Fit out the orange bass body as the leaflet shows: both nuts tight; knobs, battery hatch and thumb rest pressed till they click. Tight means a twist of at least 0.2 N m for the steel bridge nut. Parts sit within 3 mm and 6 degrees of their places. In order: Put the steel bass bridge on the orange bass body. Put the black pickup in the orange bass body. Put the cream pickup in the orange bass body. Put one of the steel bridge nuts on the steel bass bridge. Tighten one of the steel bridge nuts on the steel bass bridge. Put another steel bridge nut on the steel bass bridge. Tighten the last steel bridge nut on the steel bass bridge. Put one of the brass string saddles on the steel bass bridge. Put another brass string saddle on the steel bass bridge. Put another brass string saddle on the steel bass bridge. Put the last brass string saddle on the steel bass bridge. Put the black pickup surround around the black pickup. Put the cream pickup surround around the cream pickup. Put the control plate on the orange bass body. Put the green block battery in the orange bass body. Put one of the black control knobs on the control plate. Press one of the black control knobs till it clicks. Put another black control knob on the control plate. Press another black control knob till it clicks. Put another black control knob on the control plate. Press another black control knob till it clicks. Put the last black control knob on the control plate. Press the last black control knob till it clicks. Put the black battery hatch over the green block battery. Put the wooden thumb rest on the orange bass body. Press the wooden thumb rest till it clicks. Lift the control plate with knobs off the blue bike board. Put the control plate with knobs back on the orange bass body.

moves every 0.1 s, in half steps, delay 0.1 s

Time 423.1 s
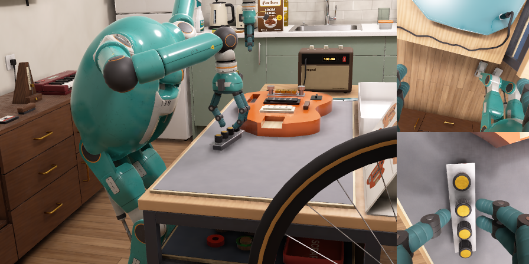C517 R518603600503600498587497451026t500479644i512522646m488522646e447558575 L551572788500600500490499400126t500575645i512426647m488426647e488510829

R500518500t500498501i500501501m500502501
Rt500504499i500496499m500497499
Rt500496502i500502501m500502501
Rt500502501i500496500m500497500
Rt500502501m500497501
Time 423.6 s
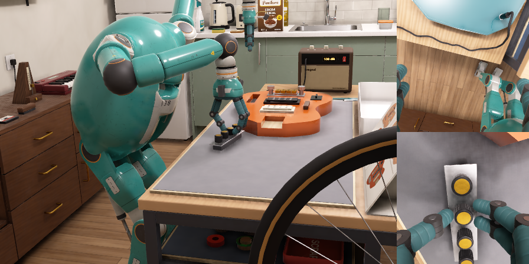C517 R518605600503600498587497451024t500479645i512520646m488521646e447559575 L551572788500600500490499400126t500575645i512426647m488426647e488510829

Rt500504500i500496500
Rt500505500i500496500m500496500
Rt500505500i500496500m500495500
Rt500499500i500496500m500495500
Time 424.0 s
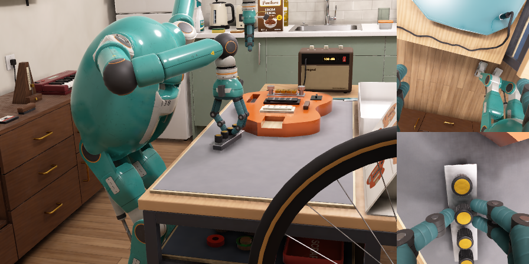C517 R518605600503600498587497451016t500483646i512516646m488517646e447559575 L551572788500600500490499400126t500575645i512426647m488426647e488510829

Ri500496500m500495500
Rt500505498i500498499m500498499
Rt500514495i500495497m500495497
Rt500520492i500491496m500491496
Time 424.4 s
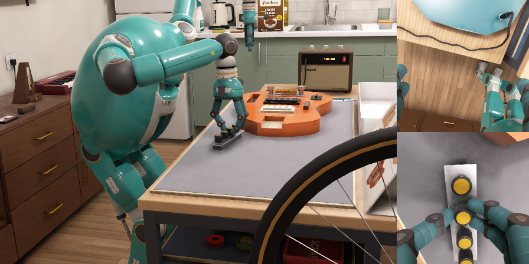C517 R518605600503600498587497451014t500483645i512513646m488514647e447559575 L551572788500600500490500400126t500575645i512426647m488426647e488510829

Ri500489495m500489495
Rt500515493i500488495m500487495
Ri500487495
hold
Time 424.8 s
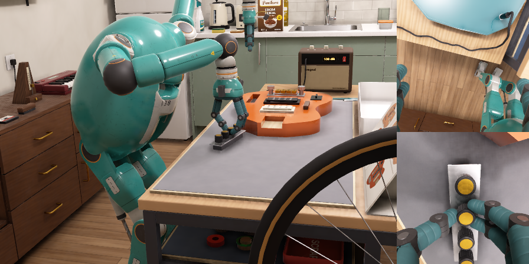C517 R518605600503600498587497451010t500487645i512513646m488515646e447559575 L551572788500600500490500400126t500575645i512426647m488426647e488510829

hold
R498498500
R498494500
R498490500
R500488500
R500486500
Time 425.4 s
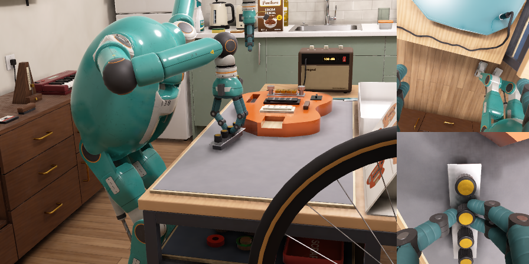C517 R518604600503600499587497451010t500487645i512513646m488515646e447559575 L551572788500600500490500400126t500575645i512426647m488426647e488510829

R500482500
R500482500
R500484500
hold
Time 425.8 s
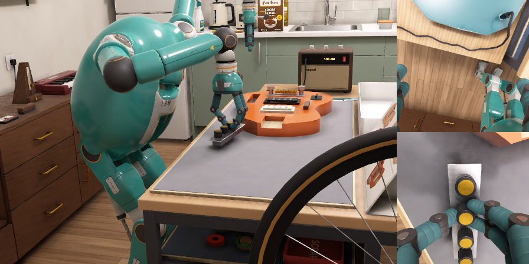C517 R518601600503600499587497451010t500487645i512513646m488515646e447558575 L551572788500600500490500400126t500575645i512426647m488426647e488510829

R500496500
hold
hold
hold
R500482502
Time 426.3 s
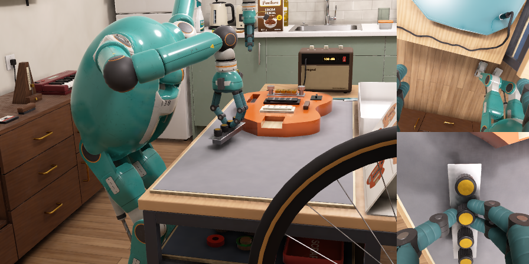C517 R518600600503600499587497451010t500487645i512513646m488515646e447557575 L551572788500600500490500400126t500575645i512426647m488426647e488510829

R503462505
R506444517e517464505
R509440533500498500500e520446506
R512452557500496500500e533452511
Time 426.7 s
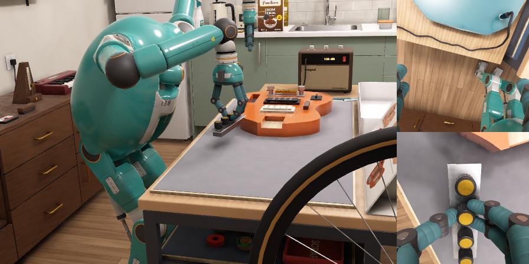C517 R519591602503600499587497452010t500487645i512513646m488515646e450550576 L551572788500600500490500400126t500575645i512426647m488426647e488510829

R515476581500494502500e548470516
R518490594500492502500e557480521
R519498598502492502500e562494524
R519498600502492502500e567498529
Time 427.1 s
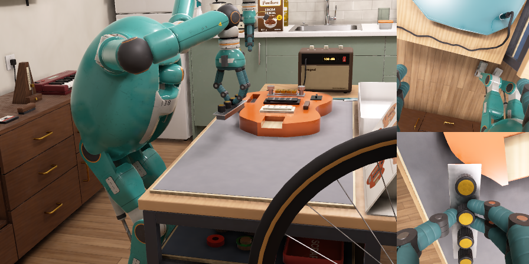C517 R522587620502600499590498456010t500487645i512513646m488514646e462546580 L551572788500600500490500400126t500575645i512426647m488426647e488510829

R517500603502492502500e567482535
R517498603500492502500e568478541
R519498600500492500500
R519500600502490502500
